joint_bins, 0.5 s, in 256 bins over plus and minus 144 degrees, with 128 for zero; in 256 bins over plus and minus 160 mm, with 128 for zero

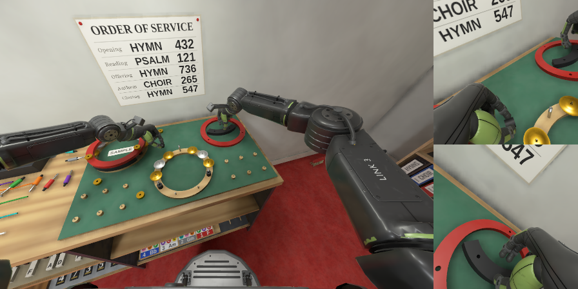R joints 91 11 -103 54 78 -47 35, 682 -29 60, 1 1 -100, 95 30 1, 28, tips 15 26 124, 23 68 125, 6 68 125, -10 40 66, -21 39 60. L joints 99 62 -114 99 80 -31 51, 548 250 61, 0 -40 -92, -100 1 0, 2, tips 15 -34 124, 16 -59 125, 7 -44 65, -10 -42 58, -22 -41 52. Torso joints 347. Base. Head 0 46. Camera 104 3 517, 70 0 -72, 0 -100 0

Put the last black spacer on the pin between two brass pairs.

128 128 128 128 128 128 128 72 128 128 128 128 128 128 128 128 128 128 128 128 128 128 128 133 119 125 130 107 112 132 0 128 127 128 128 129 128 128 127 127 129 128 127 128 128 128 128 128 128 128 128 128
